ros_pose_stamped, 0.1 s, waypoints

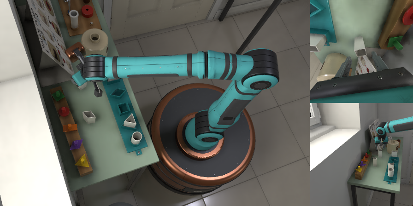R 441 -488 101, -1 -40 -92, 100 -3 0, 60. Camera 823 25 1401, -37 -17 -91, -70 69 16
pose: {position: {x: 0.4412, y: -0.4880, z: 0.1014}, orientation: {x: 0.702, y: 0.681, z: -0.146, w: 0.145}}
gripper: {position: 0.0602}

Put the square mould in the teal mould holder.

pose: {position: {x: 0.4410, y: -0.4971, z: 0.0630}, orientation: {x: 0.703, y: 0.681, z: -0.146, w: 0.144}}
